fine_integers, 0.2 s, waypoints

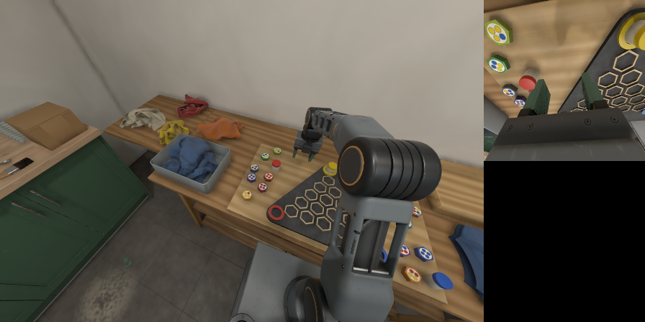R 546 118 121, -1 -1 -100, 0 -100 1, 56. Base. Camera 12 194 635, 60 23 -76, 36 -93 0
54646,11846,12074,31360,10,-107,5556,0,0,0

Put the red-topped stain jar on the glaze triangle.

53352,16891,11209,31381,19,-116,5556,3,0,-4
